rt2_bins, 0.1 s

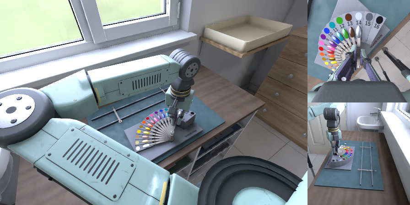R 522 -173 96, 0 0 -100, -86 -51 0, 7. Base. Camera 273 91 546, 60 -38 -70, -57 -82 -3

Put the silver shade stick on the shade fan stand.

0 128 128 125 128 128 128 254 128 128 128
